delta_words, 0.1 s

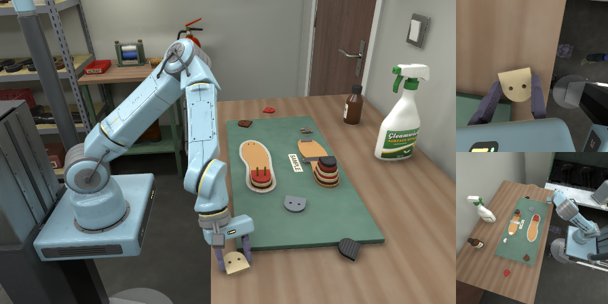R -34 568 466, 15 89 -43, -94 -1 -35, 50. Base. Camera 584, -2 52 85, 100 4 0

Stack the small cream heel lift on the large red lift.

R up 9 away 1 tipaway 0 close 9 B500500500
